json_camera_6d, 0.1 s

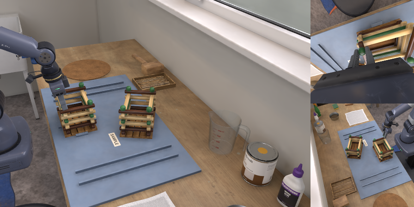R -359 6 1177, 12 81 58, -41 -49 77, 21. Base. Camera 794, 2 -85 -53
{"arm": {"position": [-0.359, 0.006, 1.177], "rotation": [-0.904, 0.329, -0.273, -0.411, -0.491, 0.768], "gripper": 0.021}, "base": [0.000, 0.000, 0.000]}

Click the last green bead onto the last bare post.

{"arm": {"position": [-0.359, 0.013, 1.182], "rotation": [-0.904, 0.330, -0.273, -0.411, -0.491, 0.768], "gripper": 0.000}, "base": [0.000, 0.000, 0.000]}
